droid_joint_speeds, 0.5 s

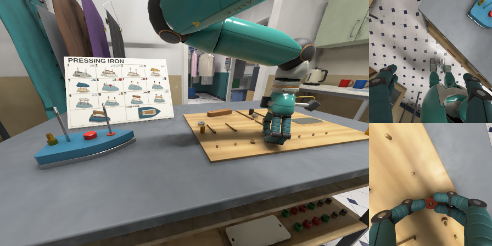R joints 97 24 125 131 103 80 -70, 165 -497 12, -1 4 -100, -38 92 4, 12, tips 0 -17 128, 12 13 130, -12 13 130. L joints 102 64 -44 119 -62 112 -4, 338 155 307, 0 0 -100, 0 -100 0, 126, tips 0 75 145, 12 -74 147, -12 -74 147. Torso joints 466. Base. Head -52 23. Camera 165 -73 211, 57 -72 -39, -78 -62 0

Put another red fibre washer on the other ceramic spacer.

[0.36, -0.41, -0.18, 0.16, -0.26, 0.01, 0.25, 1.00, 0.000, 0.000, 0.000, 0.000, 0.000, 0.000, 0.000, 0.000, 0.000, 0.00, 0.00, 0.00, 0.00, 0.00, 0.00, 0.00, 0.00, 0.000, 0.000, 0.000, 0.000, 0.000, 0.000, 0.000, 0.000, 0.000, 0.000, 0.000, 0.000, 0.000, 0.00, 0.00]
